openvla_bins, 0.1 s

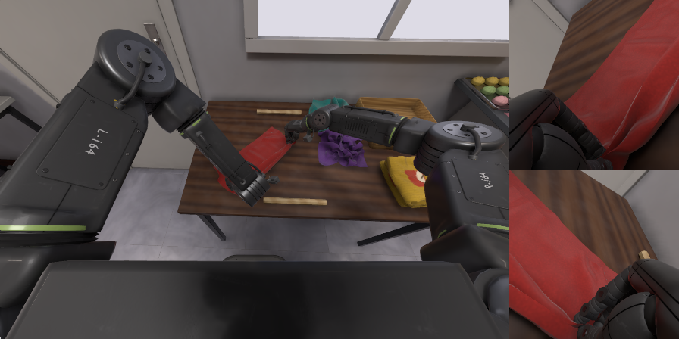R 148 -121 717, 0 53 85, -74 -57 35, 0, tips 13 33 104, 21 41 105, 3 40 105, -11 38 102, -23 40 92. L -47 58 604, -1 52 85, 51 74 -45, 0, tips 12 -30 104, 14 -42 105, 5 -41 105, -10 -38 102, -23 -40 92. Base. Head 0 58. Camera 1337, 0 -53 -85

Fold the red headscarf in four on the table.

127 125 127 128 128 128 0 128 128 128 128 128 128 128 128 128 128 128 128 128 128 128 126 125 127 128 128 128 0 128 128 128 128 128 128 128 128 128 128 128 128 128 128 128 128 128 128 128 128
